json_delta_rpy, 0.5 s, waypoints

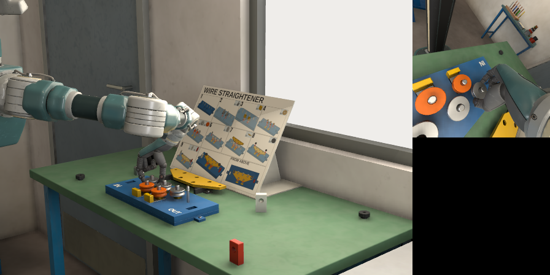R 416 -245 51, -1 -1 -100, -36 93 0, 25, tips 14 19 124, 15 73 125, 7 45 63, -10 43 56, -22 42 50. Base. Camera -767 -1571 602, 71 66 -23, 68 -74 -2

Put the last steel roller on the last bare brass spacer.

{"arm": {"position": {"x": -0.2, "y": 0.7, "z": 0.1}, "rotation": {"roll": 0.5, "pitch": -0.5, "yaw": 0.5}, "grip": 0.37, "thumb": {"thumb_x": 0.6, "thumb_y": -6.9, "thumb_z": 0.1}, "index": {"index_x": -0.3, "index_y": 7.5, "index_z": 0.0}, "middle": {"middle_x": 0.0, "middle_y": -1.0, "middle_z": 6.0}, "ring": {"ring_x": 0.5, "ring_y": -1.7, "ring_z": 4.2}, "little": {"little_x": 0.5, "little_y": -2.1, "little_z": 3.6}}, "base": {"forward": 0.0, "left": -0.7, "turn_left": 0.0}}
